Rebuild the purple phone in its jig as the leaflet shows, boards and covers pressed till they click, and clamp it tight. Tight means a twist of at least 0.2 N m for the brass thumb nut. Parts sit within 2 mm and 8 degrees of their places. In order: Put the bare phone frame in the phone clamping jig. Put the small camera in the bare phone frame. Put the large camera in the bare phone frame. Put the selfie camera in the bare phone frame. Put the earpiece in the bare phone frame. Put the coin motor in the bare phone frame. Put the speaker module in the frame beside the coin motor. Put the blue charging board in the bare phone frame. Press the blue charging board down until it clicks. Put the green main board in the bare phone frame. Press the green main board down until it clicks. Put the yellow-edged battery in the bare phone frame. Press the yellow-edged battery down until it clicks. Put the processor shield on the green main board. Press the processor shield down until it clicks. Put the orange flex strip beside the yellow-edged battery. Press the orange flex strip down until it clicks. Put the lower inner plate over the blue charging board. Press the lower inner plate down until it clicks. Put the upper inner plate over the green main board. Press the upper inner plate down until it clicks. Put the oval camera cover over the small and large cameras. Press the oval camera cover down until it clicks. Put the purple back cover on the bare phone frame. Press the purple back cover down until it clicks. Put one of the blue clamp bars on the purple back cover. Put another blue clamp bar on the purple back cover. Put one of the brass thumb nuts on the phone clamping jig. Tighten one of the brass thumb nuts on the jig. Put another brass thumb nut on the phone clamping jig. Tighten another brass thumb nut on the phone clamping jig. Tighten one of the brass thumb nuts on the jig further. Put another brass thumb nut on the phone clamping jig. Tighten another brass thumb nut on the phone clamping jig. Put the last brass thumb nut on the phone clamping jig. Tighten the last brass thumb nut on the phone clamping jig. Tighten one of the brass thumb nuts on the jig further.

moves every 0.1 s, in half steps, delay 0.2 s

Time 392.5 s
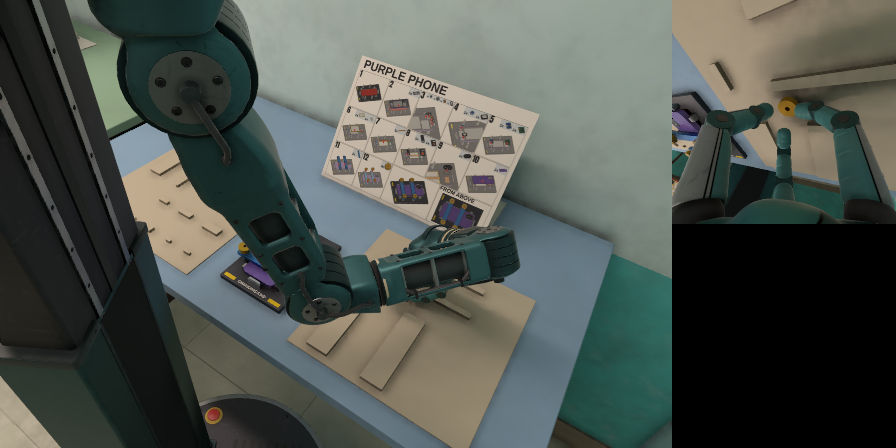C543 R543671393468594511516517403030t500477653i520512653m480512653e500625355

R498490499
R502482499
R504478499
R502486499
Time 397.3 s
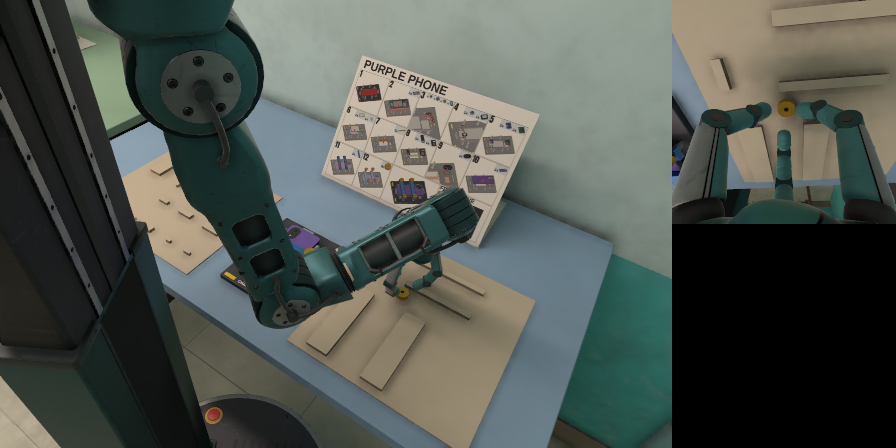C543 R543668395500600500536500407035t500474652i522513652m478513652e490627356

hold
R503516497
R504530495
R503534497
R501526498
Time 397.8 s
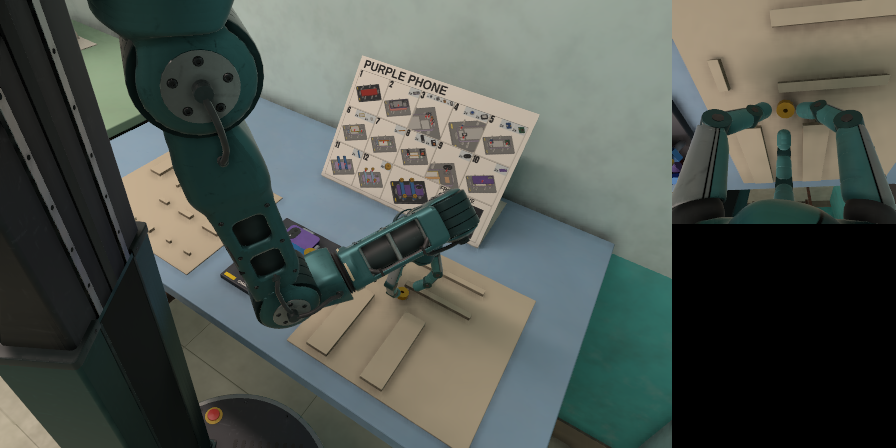C543 R544671395500600500536500407035t500474652i522513652m478513653e490627356

R500516500
R500508500
hold
hold
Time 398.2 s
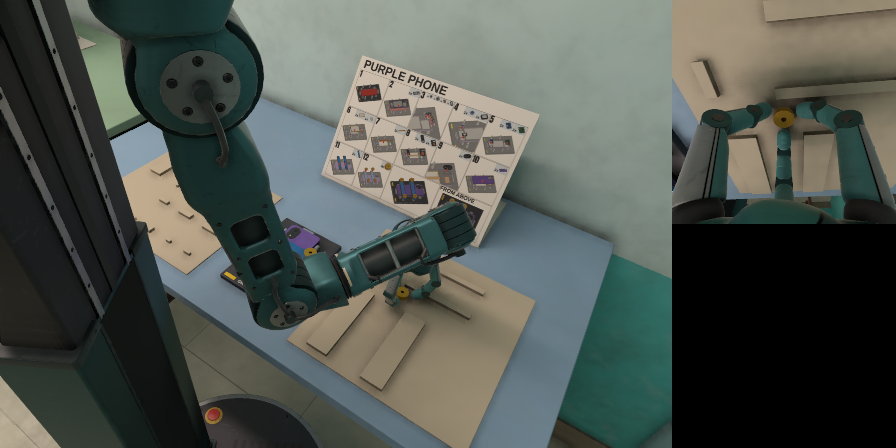C543 R544675395500600500536500407035t500474652i522513652m478513653e489627356

hold
Rt500504501i497498501m505497500
hold
Rt500504500i496498500m505497500
Rm502499499
Rt500505498i494496497m506497497
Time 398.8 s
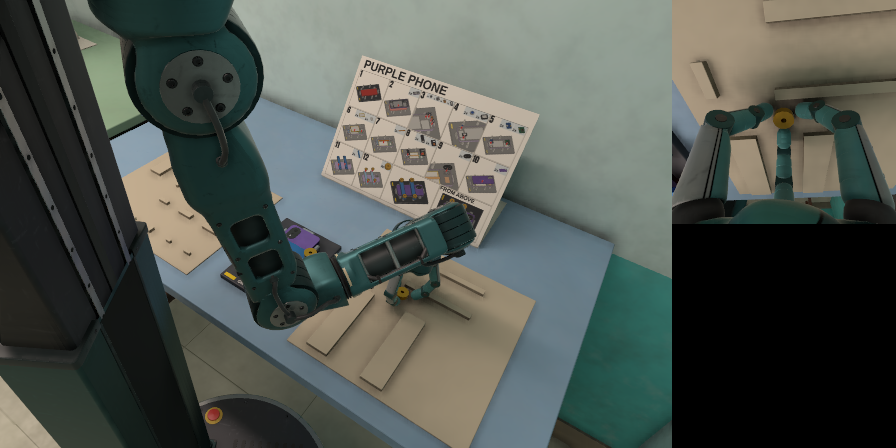C543 R544675395500600500536500407028t500478653i520512653m482511653e489627356

Rt500508497i490494495m510494495
Rt500505499i494497498m506497498
Rt500505498i494497498m505497498
Ri494496497m506497497
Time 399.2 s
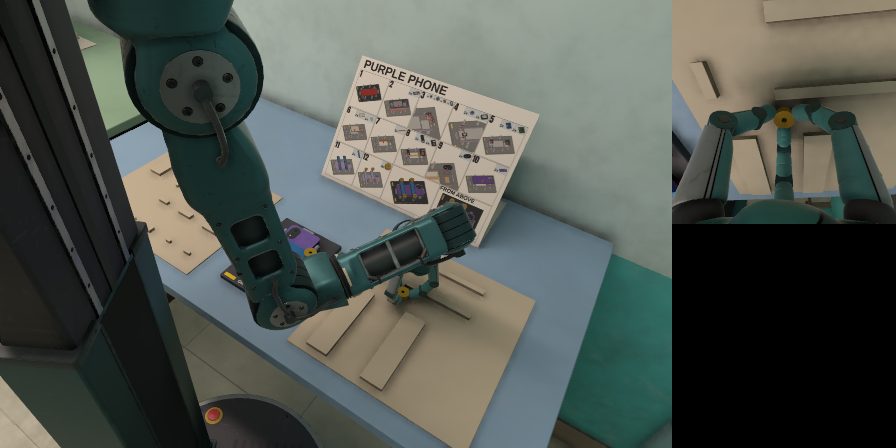C543 R544675395500600500536500407021t500481652i517510651m485509651e489627356

Ri493496497
R500500500t500505498m507496497
R500486500501498498500
R502462501
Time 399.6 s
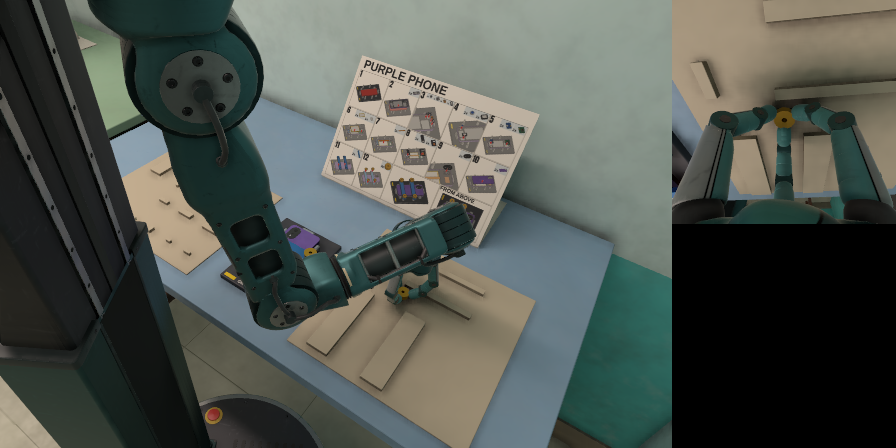C543 R544675395500600500536500407021t500481652i517510652m485509651e489627356

R496436507504496493500i492496497
R483418518507494481500t500506497i492495496
R450428521508488479500m508496496
R412460517505484489500t500507497i490495495m509495495
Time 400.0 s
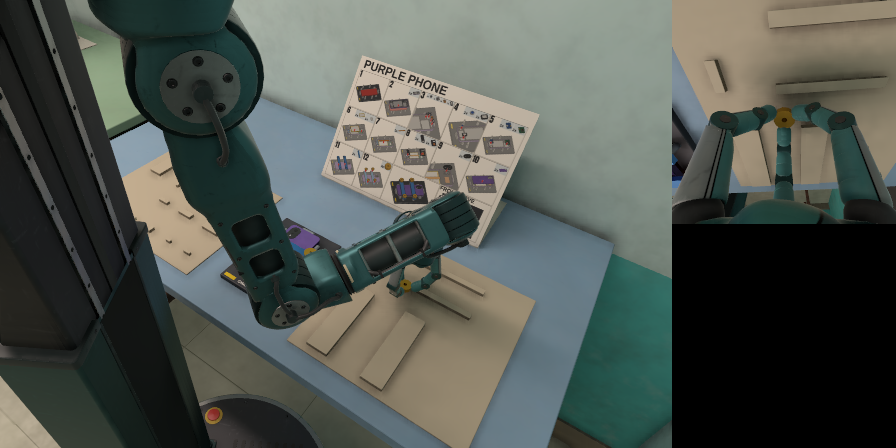C543 R543665396504600502538500407020t500481652i517510652m485509652e488628355

R385490511502484501500
R376500507498484506500
R377502501495486509500m509495496
R379504495494486513500
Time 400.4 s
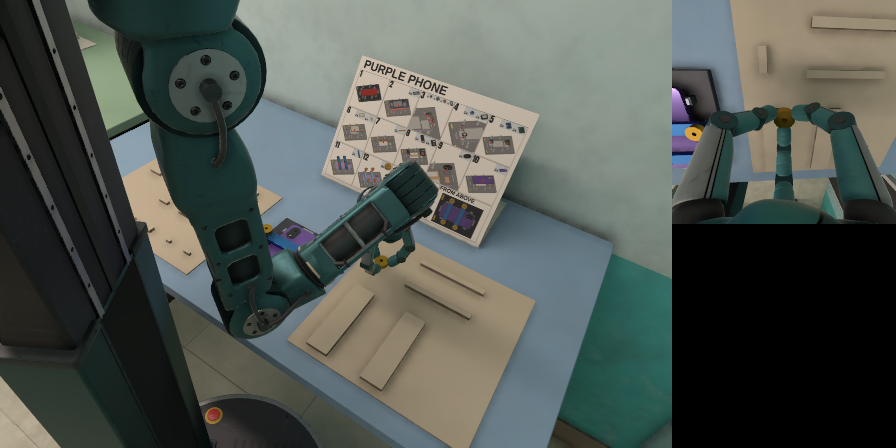C543 R525658399511599506547500412020t500481652i516510652m485509651e473629350

R386506491492488514500
R397506490492490512500
R419512492495494509500
R447520496498496506500
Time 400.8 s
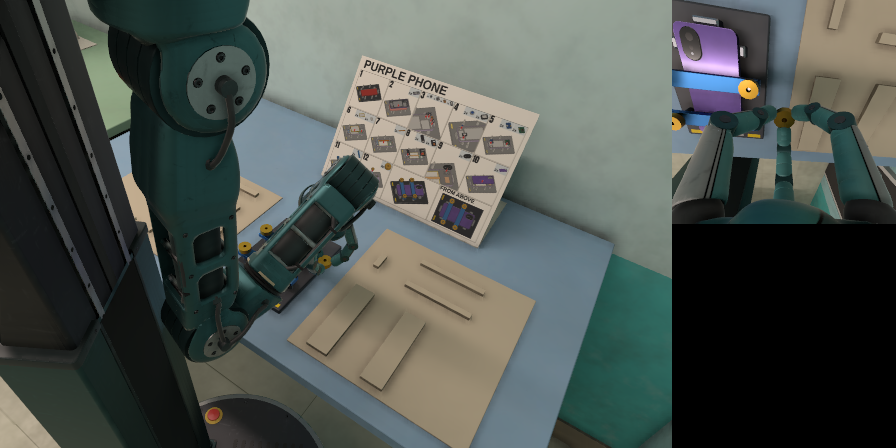C543 R500658398503600501555499417020t500481652i516509652m485509651e463628340

R473520501
R489510501
hold
hold
